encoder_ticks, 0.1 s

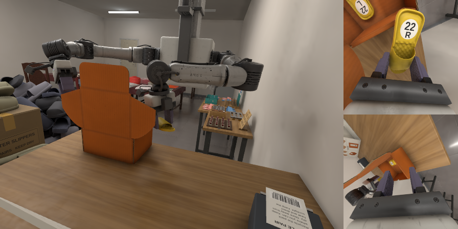R joints 93 63 -95 94 -70 59 -125, 581 -334 208, 27 48 -83, -43 -71 -56, 40. L joints 83 17 -88 81 86 -98 -60, 558 53 140, -10 11 -99, -82 55 14, 51. Torso joints 482. Base. Camera 1108 239 351, -92 -25 -30, -29 95 8
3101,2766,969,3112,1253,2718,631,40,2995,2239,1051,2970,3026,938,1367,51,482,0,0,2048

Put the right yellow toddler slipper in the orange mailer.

3101,2767,969,3112,1254,2718,631,40,2991,2146,1061,2885,3044,945,1543,45,482,0,0,2048
